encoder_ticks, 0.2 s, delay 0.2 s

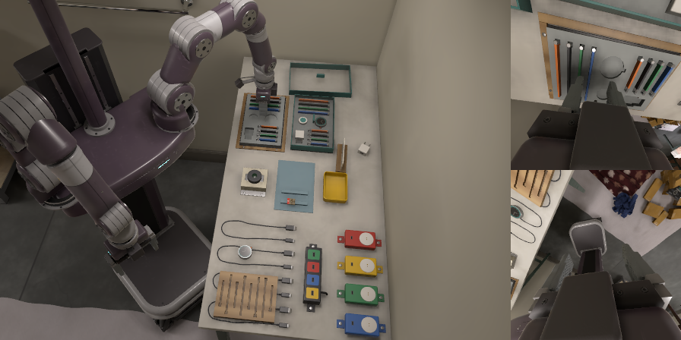R joints -10 -1 34 119 1 29 9, 320 -135 1053, 0 0 -100, 0 -100 0, 94. L joints 92 36 41 87 1 15 -50, 46 556 872, 1 0 -100, 68 -73 1, 46. Torso joints 797. Base. Camera 853 -194 2146, -41 36 -84, 66 75 0
1937,2034,2431,3404,2057,2374,2151,94,3091,2458,2518,3043,2063,2219,1478,46,797,0,0,2048

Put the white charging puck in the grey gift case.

1937,2035,2431,3403,2056,2374,2153,94,3231,2597,2411,2861,2047,2366,1353,46,797,0,0,2048
